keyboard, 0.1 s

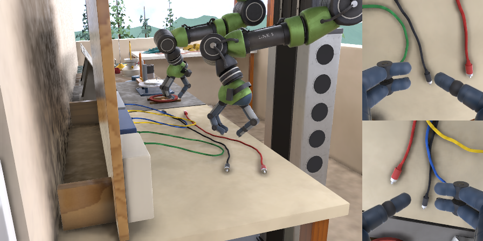R -33 320 1330, -10 99 -2, -75 -9 -65, 30, tips 0 -24 130, 12 23 131, -12 23 131. L 128 318 880, -8 100 -5, 86 5 -51, 29, tips 0 24 130, 12 -23 131, -12 -22 131. Base. Camera 395, -1 30 95, 100 3 0

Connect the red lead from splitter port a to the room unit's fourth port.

R> d7 f4 w2 e4 x1 L> d12 f4 s10 q3 x1
